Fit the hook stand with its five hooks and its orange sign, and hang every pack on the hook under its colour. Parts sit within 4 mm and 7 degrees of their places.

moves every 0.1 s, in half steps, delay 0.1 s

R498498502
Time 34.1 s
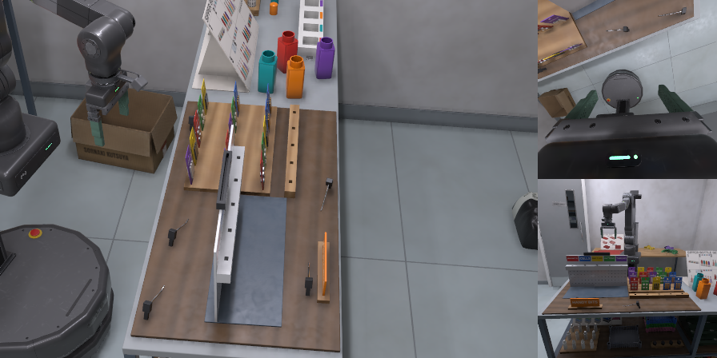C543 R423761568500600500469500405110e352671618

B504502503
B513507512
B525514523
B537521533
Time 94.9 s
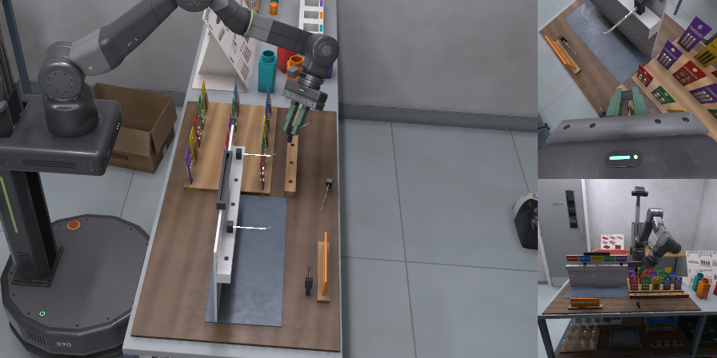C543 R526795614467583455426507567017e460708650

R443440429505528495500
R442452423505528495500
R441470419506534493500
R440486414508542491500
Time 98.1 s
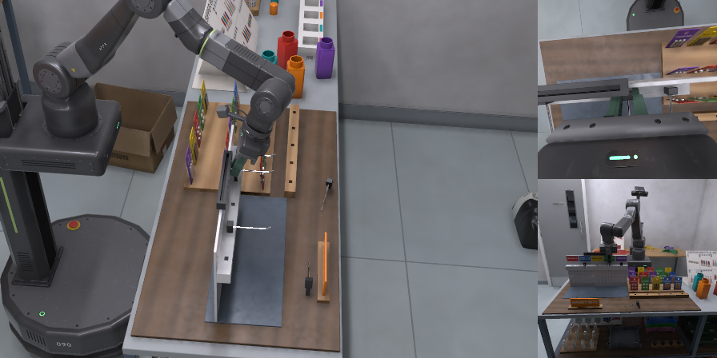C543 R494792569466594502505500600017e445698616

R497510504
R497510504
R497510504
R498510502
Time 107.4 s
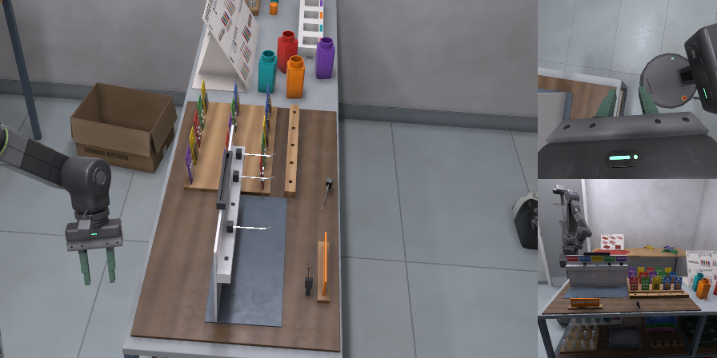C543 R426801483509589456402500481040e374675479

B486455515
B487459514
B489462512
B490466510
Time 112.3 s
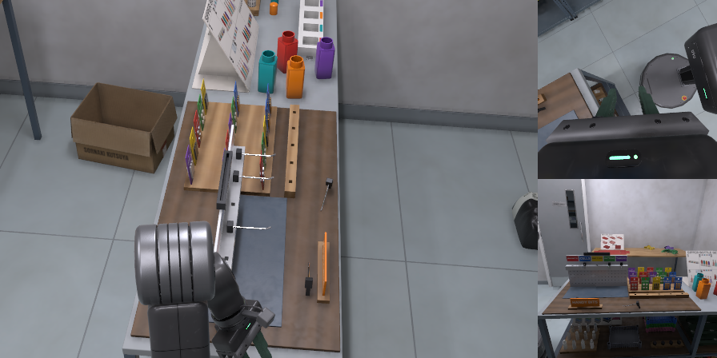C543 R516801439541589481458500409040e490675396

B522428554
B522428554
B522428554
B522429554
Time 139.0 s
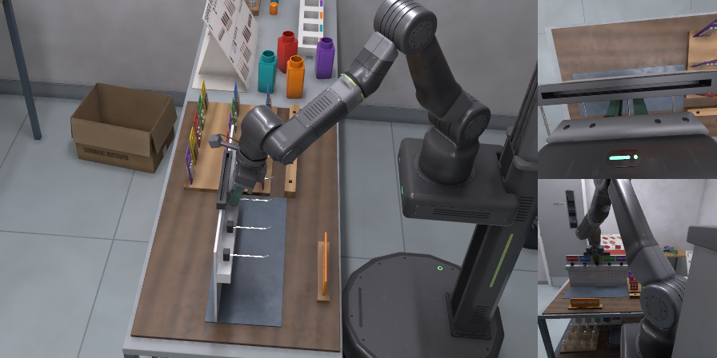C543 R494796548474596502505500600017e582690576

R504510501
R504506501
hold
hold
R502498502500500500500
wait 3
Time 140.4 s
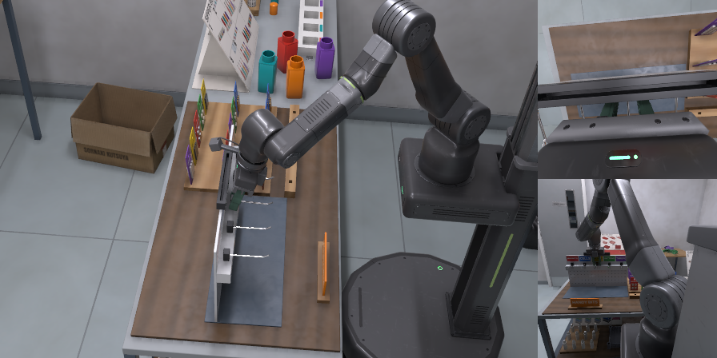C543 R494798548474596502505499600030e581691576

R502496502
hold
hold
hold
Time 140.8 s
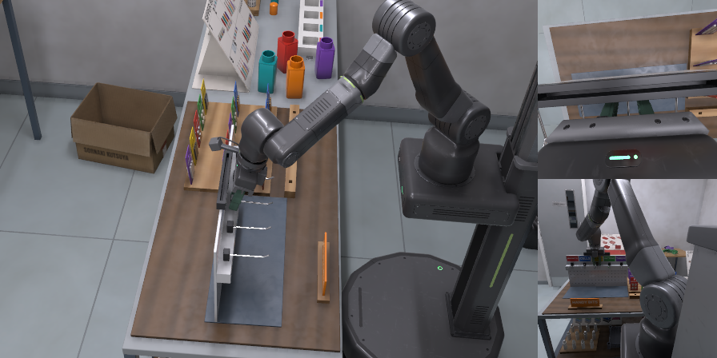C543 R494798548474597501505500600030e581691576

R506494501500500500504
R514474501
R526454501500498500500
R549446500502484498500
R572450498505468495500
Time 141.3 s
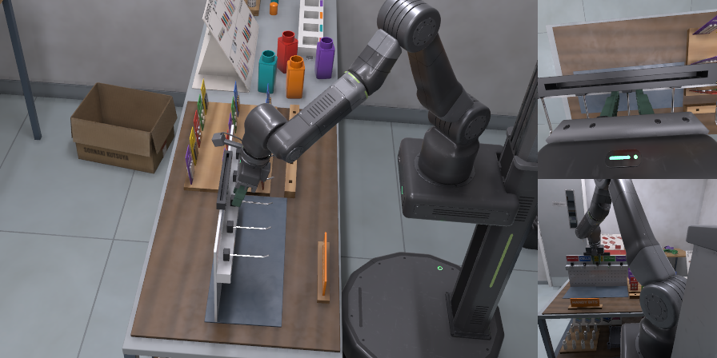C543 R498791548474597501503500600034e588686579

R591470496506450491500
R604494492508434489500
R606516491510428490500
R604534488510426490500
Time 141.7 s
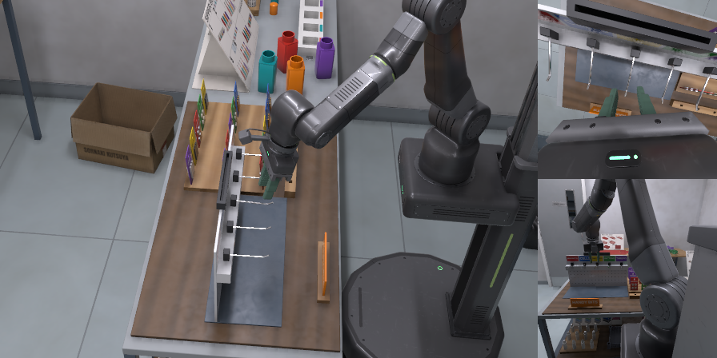C543 R518787546480598497462495592034e600679583

R596552489509426487500
R586566489509426487500
R576576489508426489500
R567580489508430489500
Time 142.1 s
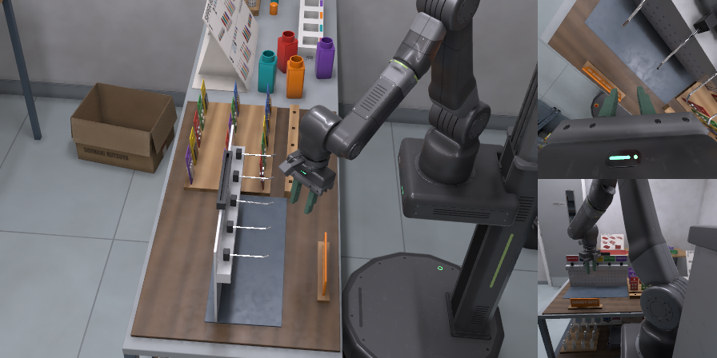C543 R538800543491599496418495557034e602679579

R556576493508436489500
R546566495506446491500
R533546497505462495500
R521528498503476496500
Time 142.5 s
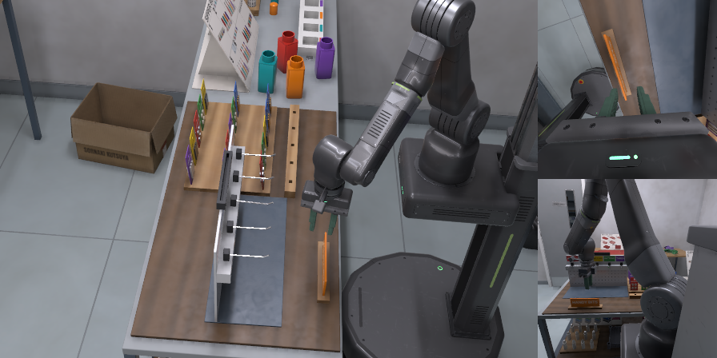C543 R549815541499600499401499516034e599684570

R512516500500486498500
R508510502500492498500
hold
hold
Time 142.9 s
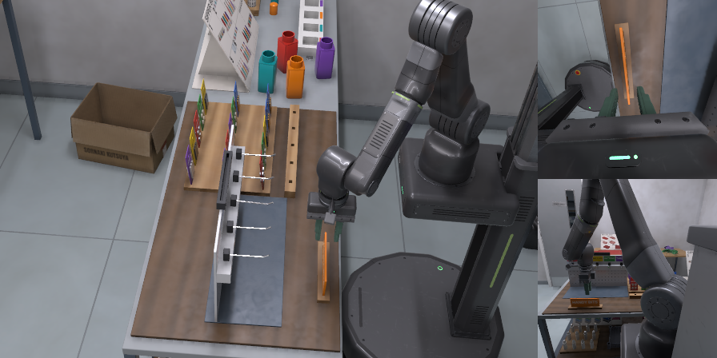C543 R552819541500600500400500506034e598685569

hold
R500500502
hold
hold
R502502502
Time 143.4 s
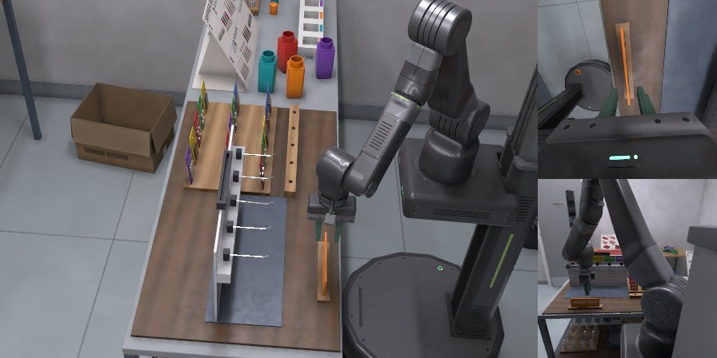C543 R551819541500600500400500506034e598685569

R502516502
R502534502
R502546502
R500548502500498502500
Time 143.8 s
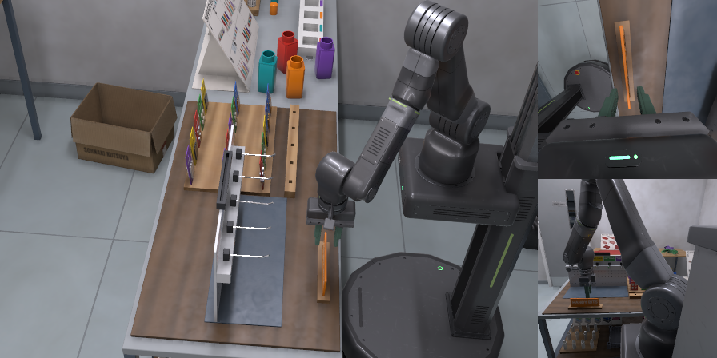C543 R552826541500600500400500506034e594689565

R500542502
R502532500
R502518500
hold
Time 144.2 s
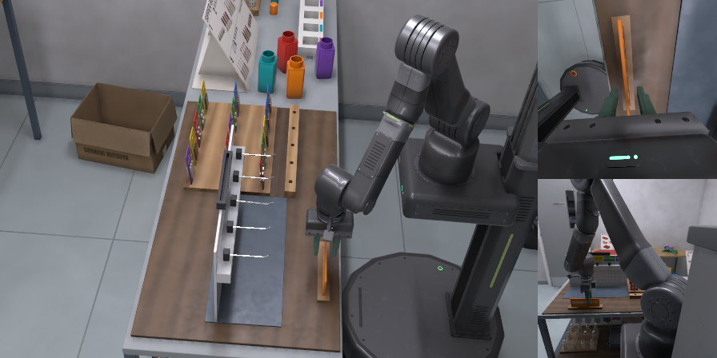C543 R551833541500600500400500505034e591693561

R502498502
R502498502500500500466
hold
hold
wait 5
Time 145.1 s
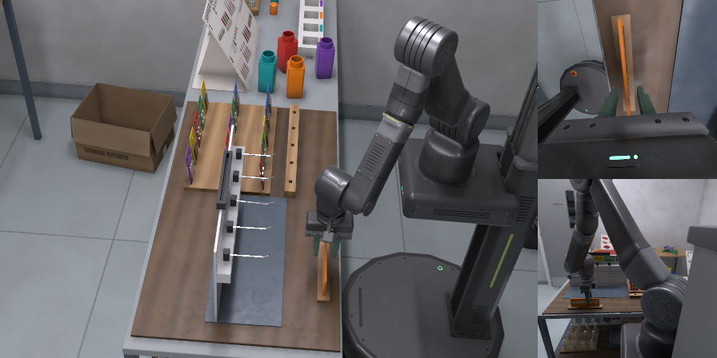C543 R551833541500600500400500505025e591693561

hold
hold
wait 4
R500500502
hold
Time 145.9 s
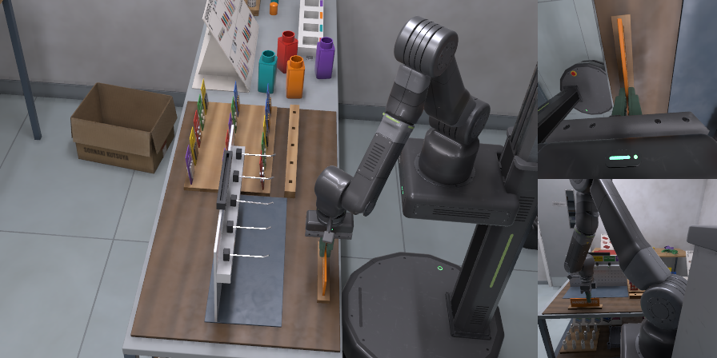C543 R551833541500600500400500505004e591693561

hold
R500476502
R498448502
R487424505
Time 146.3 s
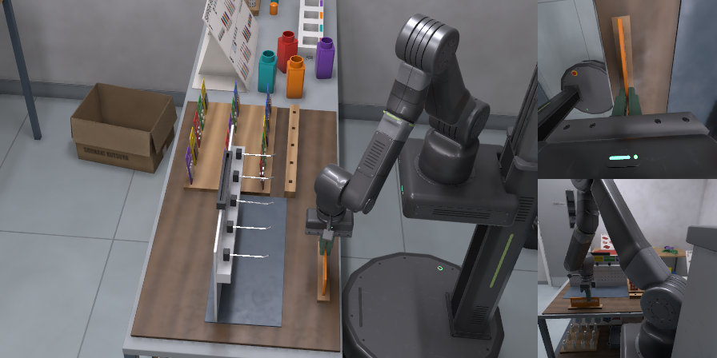C543 R551828541500600500400500505004e593690564

R474410507
R462402509
R453402511
R448404514
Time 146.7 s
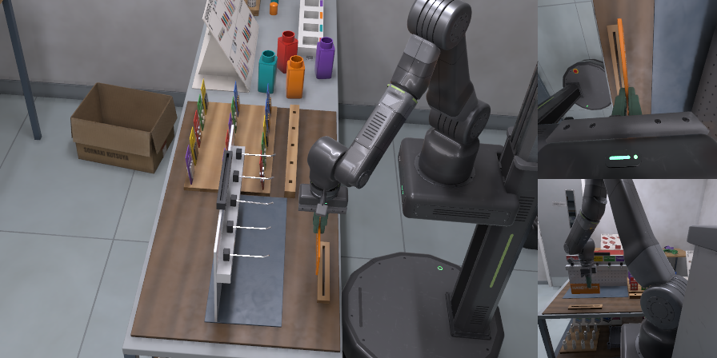C543 R543808543500600500400500505004e599682575

R446406516
R442408515
R438412516
R433414517
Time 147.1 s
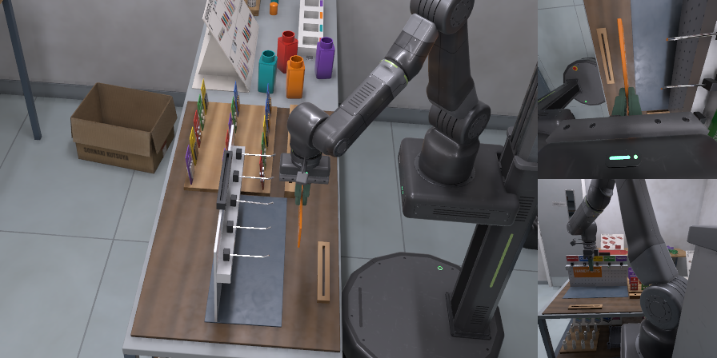C543 R530788546500600500400500505004e599679582

R429418518
R425424520
R418432520
R412440523
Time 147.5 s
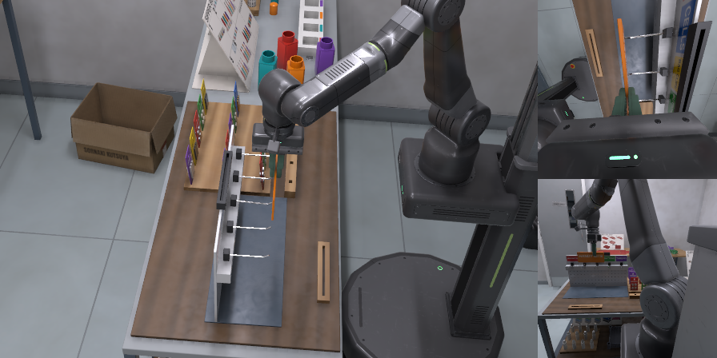C543 R513771549500600500400500505004e594681584

R410452523
R414468519
R423482517
R446492514
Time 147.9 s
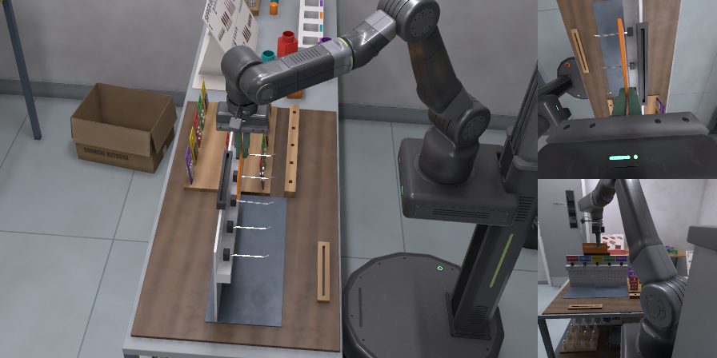C543 R494764554500600500400500505004e581689582

R467496510
R485498505
R491498502
hold
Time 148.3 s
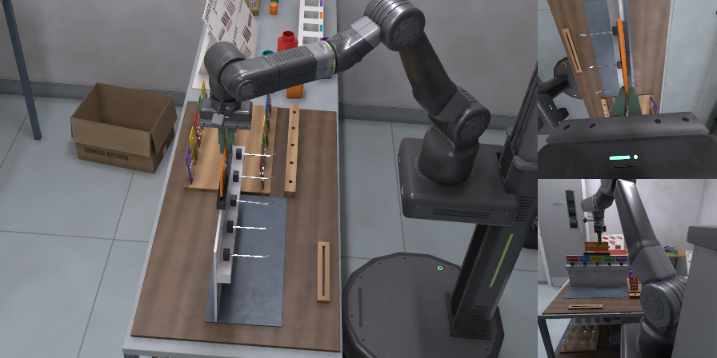C543 R489763555500600500400500505004e577691582

hold
hold
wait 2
R504502503
R504506503
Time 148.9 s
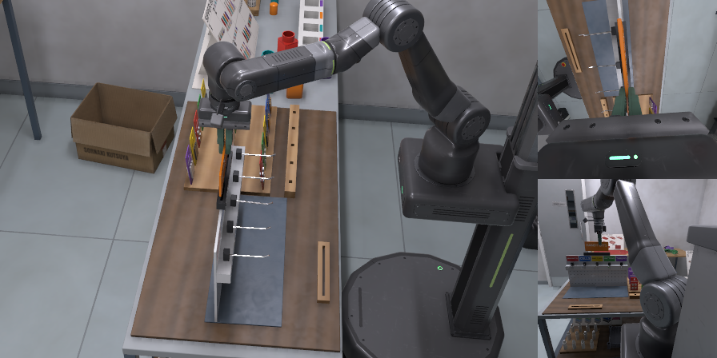C543 R489764555500600500400500505004e577692582

R504508501
R504510501500498500500
R504510501
R504508501
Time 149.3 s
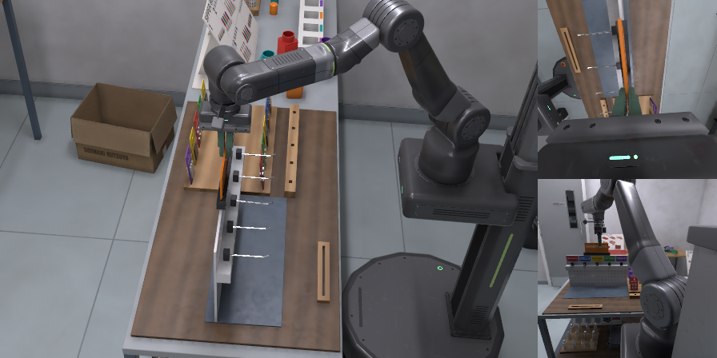C543 R489766554500600501400500504004e577692581

R504508503
R504510503
R502510502
R502508502
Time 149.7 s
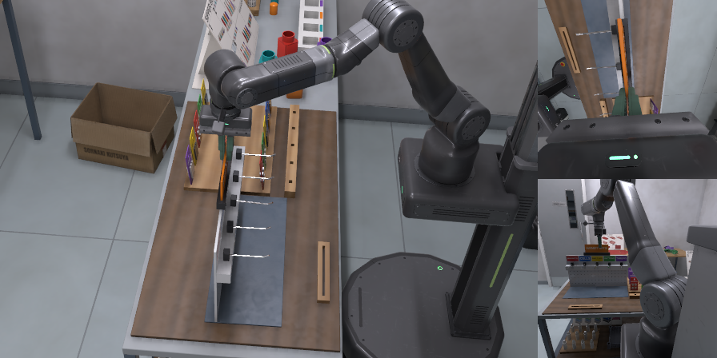C543 R489769554500600501400500504004e576692581

R502508502
R504506503
hold
hold
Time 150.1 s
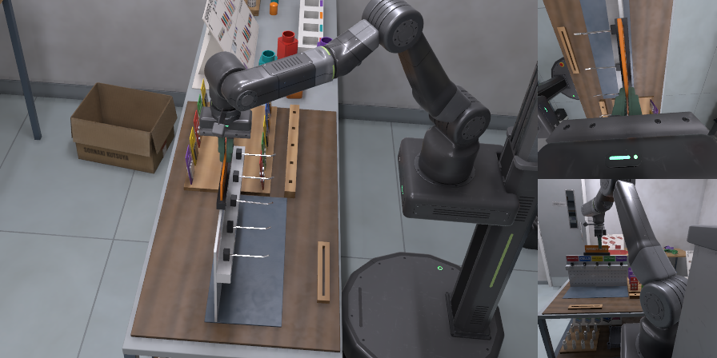C543 R489769555499600500400499504004e576692581

R502498502500500500500
hold
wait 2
R502498502500500500520
R502502502
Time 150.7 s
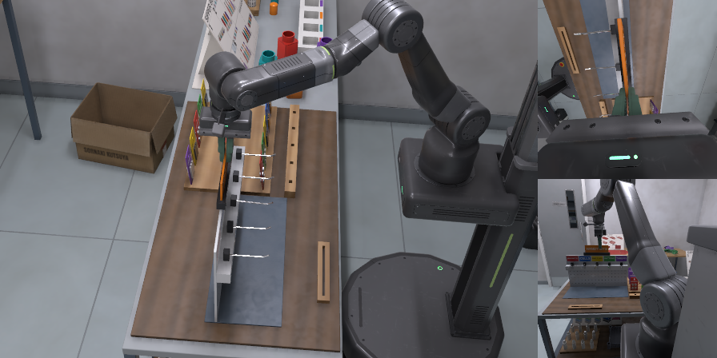C543 R489769555500600500400500504004e576692581

R504504501
hold
hold
R502498502
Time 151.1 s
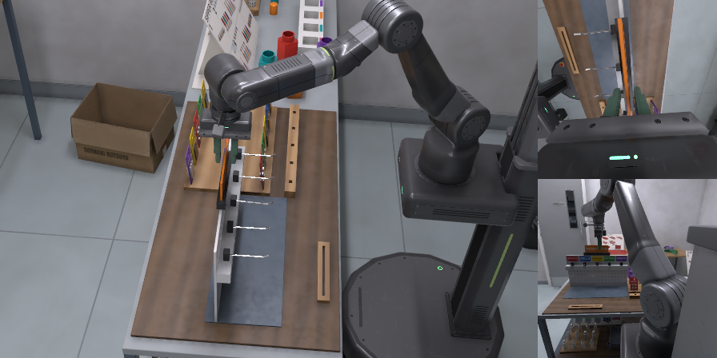C543 R489770554500600501400500504024e576692581

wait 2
R502496502500500500506
R504480503
R504458503500500500540
R506442520500508502540
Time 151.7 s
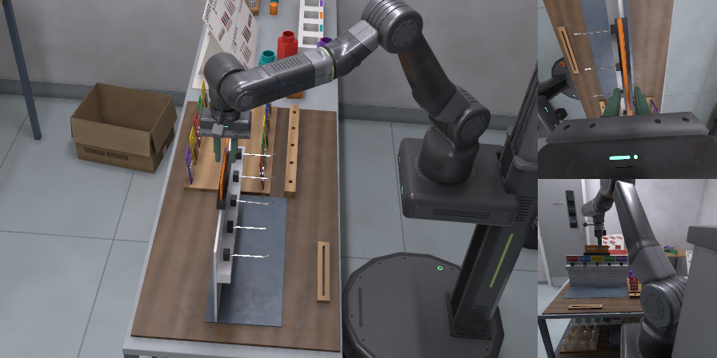C543 R489768555500600501400500504024e577692581

R508442540498516502540
R515468568497532504520
R521502588495548503500
R528528595495560505500
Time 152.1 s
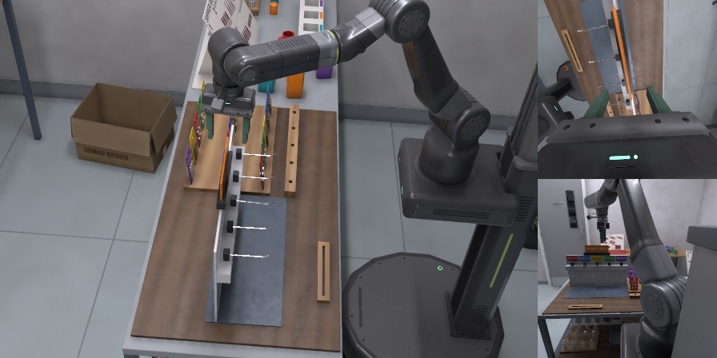C543 R491759565498600499403498523067e582685589

R530542594494566507500
R534550586494568507500
R534554582494570507500
R533560578494570507500
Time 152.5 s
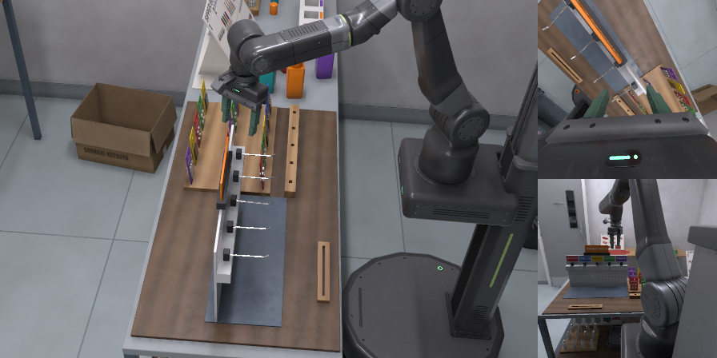C543 R498769585492600497426496567067e590679598

R534566576493570507500
R534570572494566507500
R536572566494562507500
R537576558494556507500
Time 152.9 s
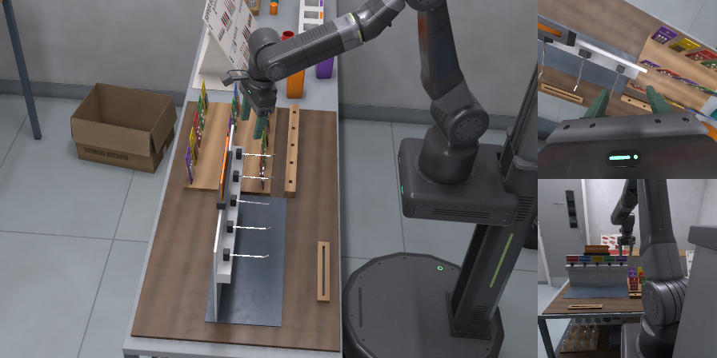C543 R505784601486599498469497595067e592678603

R536582554497550505500
R531578541497538504500
R525568526498524502500
R520550514500512502500
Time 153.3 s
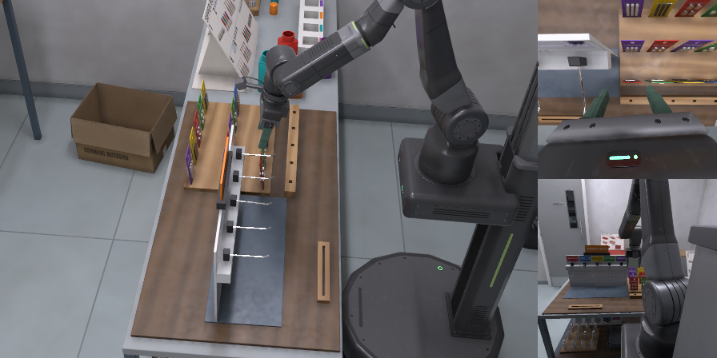C543 R512801611482598500502500600067e588680605

R513530507502506502500
R507516504
R506510501
hold
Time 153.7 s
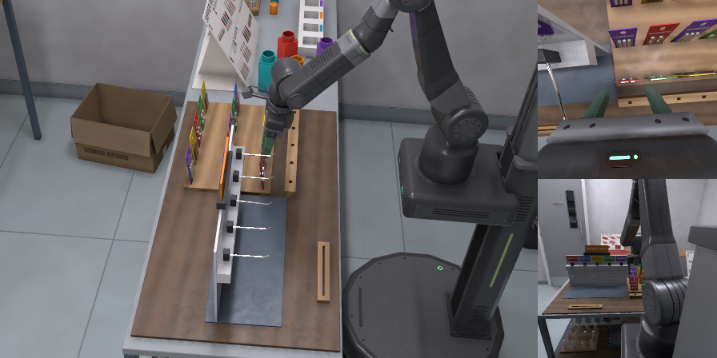C543 R514808612481598501506500600067e585681605

hold
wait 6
R502500498
hold
hold
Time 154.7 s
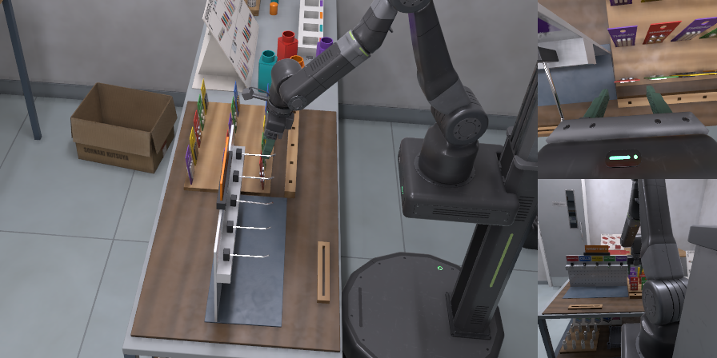C543 R514809612481598501506500600067e585681604

hold
R498516502
R491536502
R489550502
R491550502
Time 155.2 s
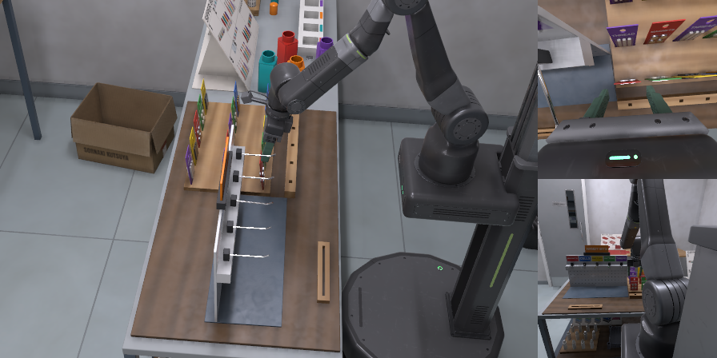C543 R512814612481598501506500600067e579685604

R494544501
R496534501
R498518500
hold
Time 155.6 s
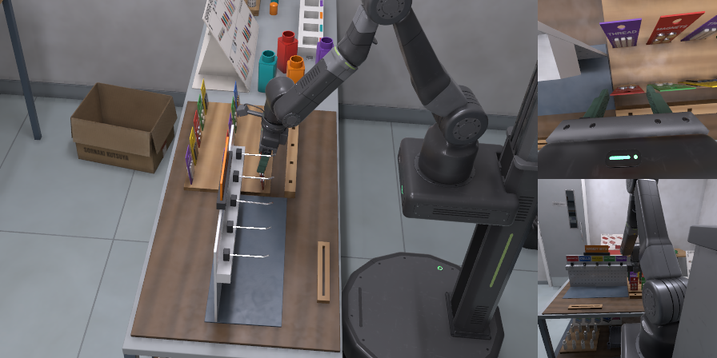C543 R511823612481598502506500600067e573689603

hold
R502498500498500500484
hold
hold
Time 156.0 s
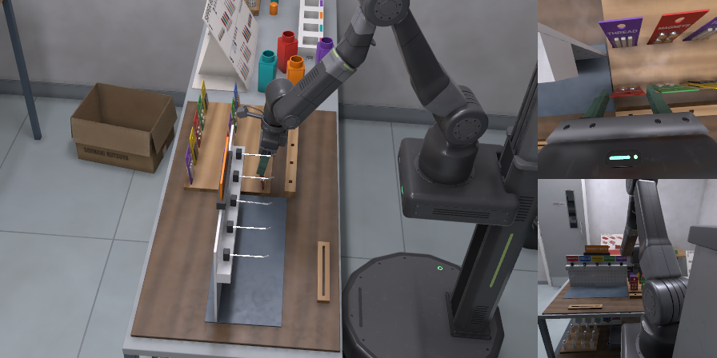C543 R511823612481598501506500600067e573689603

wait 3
R502498500500500500495
hold
hold
R500476500
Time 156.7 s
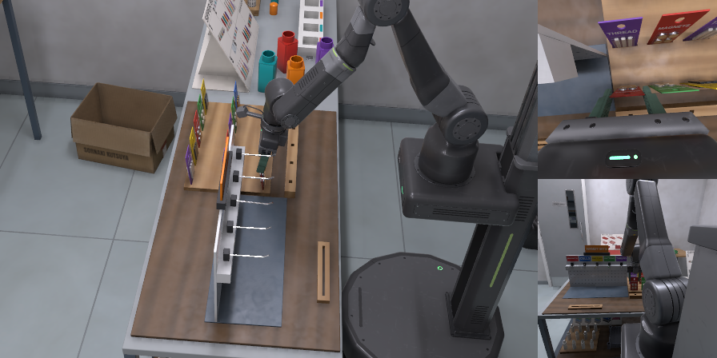C543 R511823612481598501506500600055e573689603

R502452498
R529442486
R559448469
R574454456502500502500
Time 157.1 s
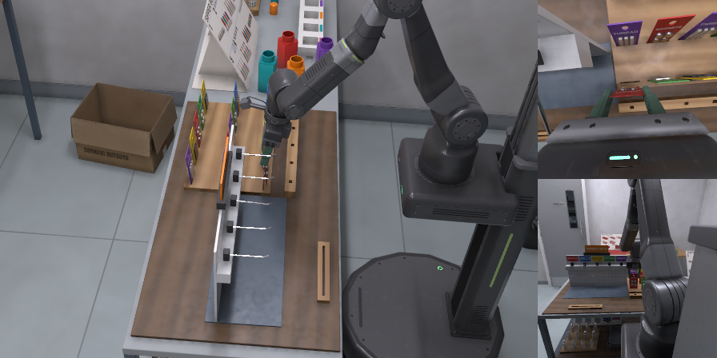C543 R516812609481598501506500600055e584682603

R575460444
R556468426499500506500
R531476408498500508500
R512480398500500510500
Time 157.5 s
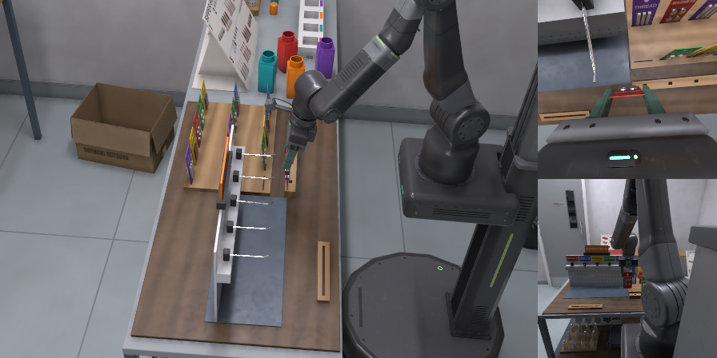C543 R528805593477597501506500600055e598676597

R503484394500500512500
R499484396500498512500
R497484395500498512500
R495484395500500512500
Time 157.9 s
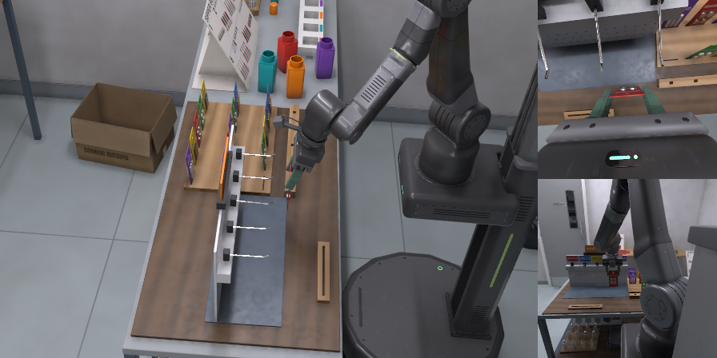C543 R528802570468595502506499600055e602676589

R493486394499500514500
R492486396499498514500
R494484397500498512500
R494484397500500512500
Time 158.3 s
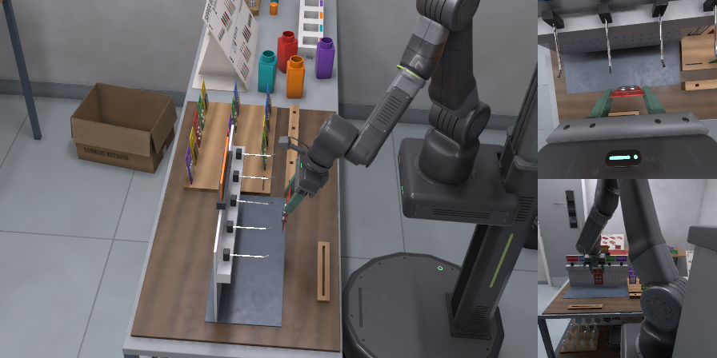C543 R526799547459591503505499600055e603679579

R494486399498500512500
R495488413498498510500
R497488434500498508500
R498490457501500506500
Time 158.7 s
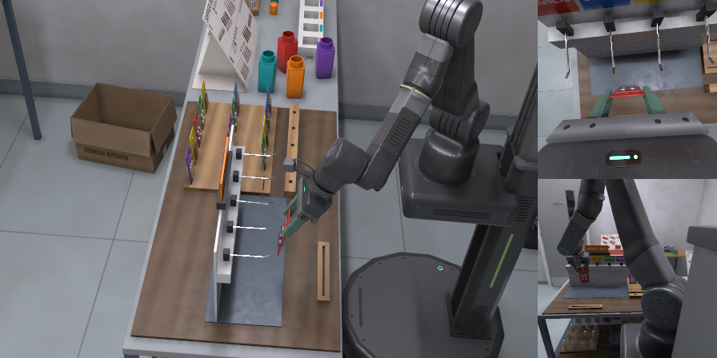C543 R525796527452588503505500600055e603682570

R499496473499500504500
R498496487
R501498494
R502498498
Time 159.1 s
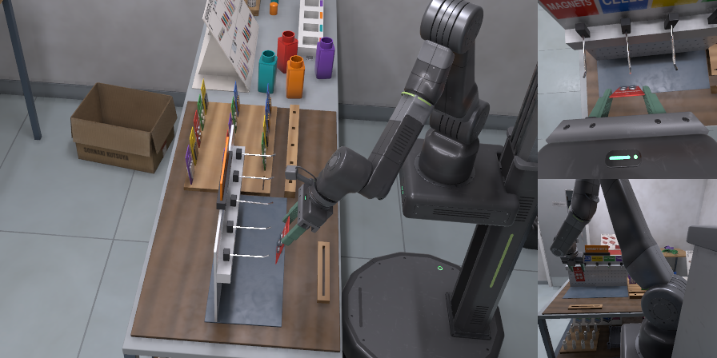C543 R524795523451587502505500600055e603683568

R502498500500500502500
hold
hold
hold
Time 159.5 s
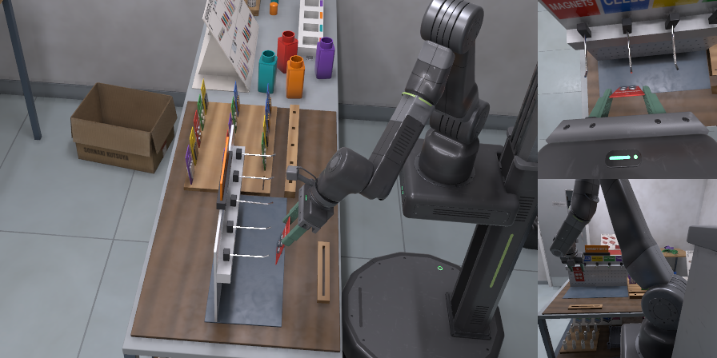C543 R525795523450587502505500600055e603683568

hold
hold
R499500504
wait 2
R502498502
hold
R500498498500500498500
R498498481499500494500
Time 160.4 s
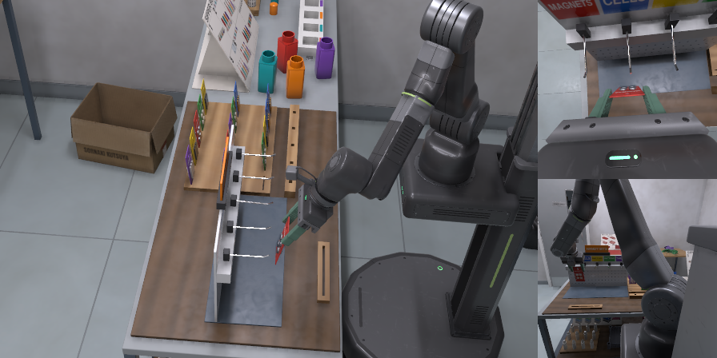C543 R524796523450587502505500600055e603684567

R494500460498500487500
R490502439500500480500
R487502424499500475500
R476504436498500479500
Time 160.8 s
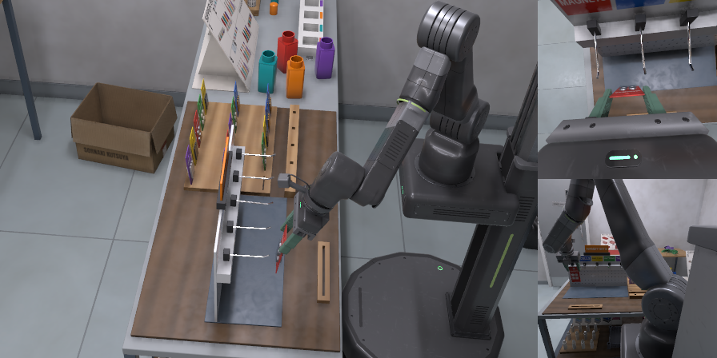C543 R522796513461592502505500600055e599689560

R467506461499500485500
R462508484
R464508497
R465506503
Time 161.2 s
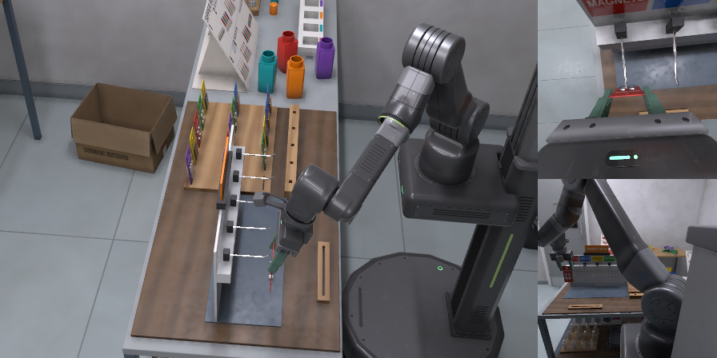C543 R515798505469595502505500600055e592696556

R462502505
R460502504
R458500504
R463498503
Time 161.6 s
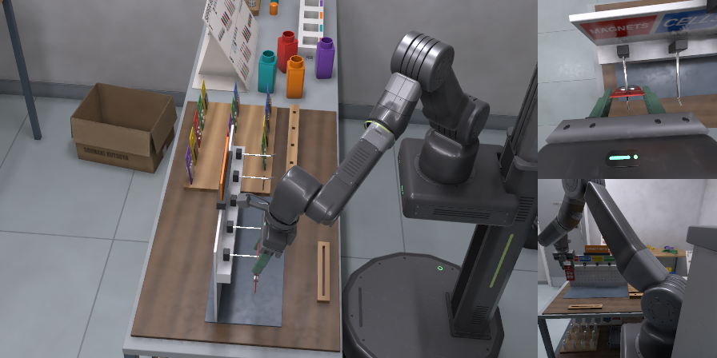C543 R506799505469595502505500600055e587700555

R469498502
R481500502
R495504503500500500514
R502502502
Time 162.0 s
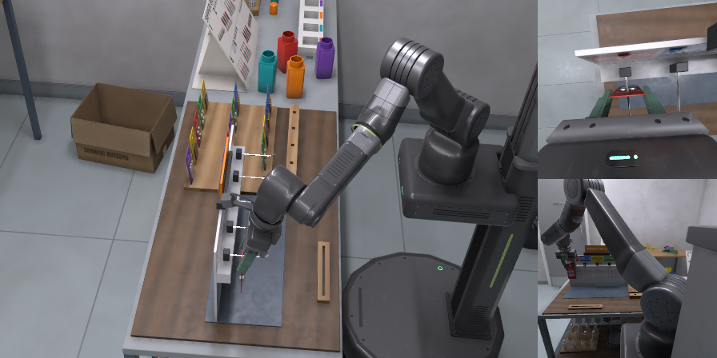C543 R500800505469595502505500600055e584702554

hold
hold
hold
hold
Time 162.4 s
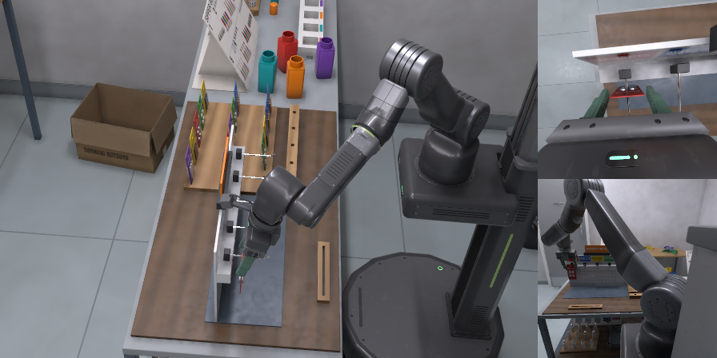C543 R500800505469595502505500600069e584702554

hold
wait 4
R510474502
R518450504
R524436523
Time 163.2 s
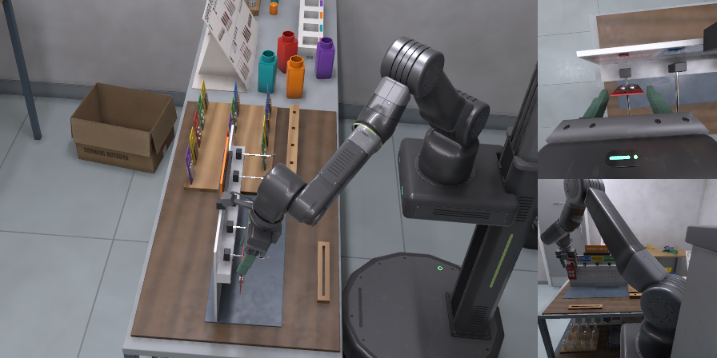C543 R502795505469595502505500600069e586699555

R523438547
R517454579
R510474600
R508484610
